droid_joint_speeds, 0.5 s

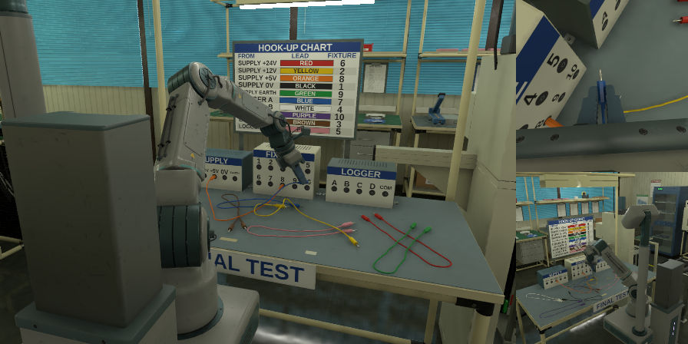R joints -22 45 -42 83 9 40 46, 702 -131 90, 27 -41 -87, -84 -55 0, 10. Torso joints 414. Base. Camera -499 -311 466, 93 26 -28, 27 -96 0

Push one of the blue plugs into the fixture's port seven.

[0.34, -0.33, 0.79, 0.32, -0.05, -0.51, -1.17, 1.00, 0.000, 0.000, 0.000, 0.000]
